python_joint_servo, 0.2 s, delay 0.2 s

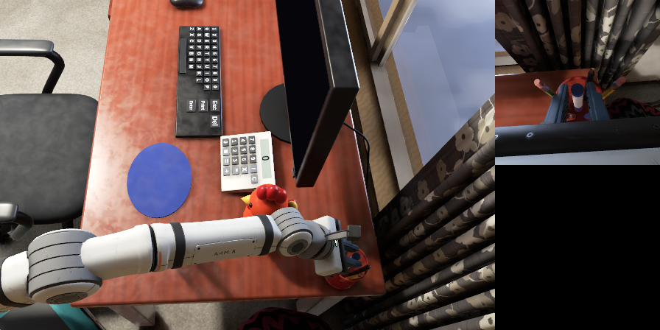R joints 34 66 42 -23 27 27, 786 -536 881, 49 -54 -68, -71 -70 4, 23. Torso joints 415. Camera 422 -492 1752, 38 27 -89, 67 -74 6
arm.servo_j([0.591, 1.151, 0.741, -0.398, 0.480, 0.467])
arm.gripper.move(0.023)
torso.move(0.415)

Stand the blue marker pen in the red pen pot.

arm.servo_j([0.583, 1.023, 0.926, -0.459, 0.430, 0.538])
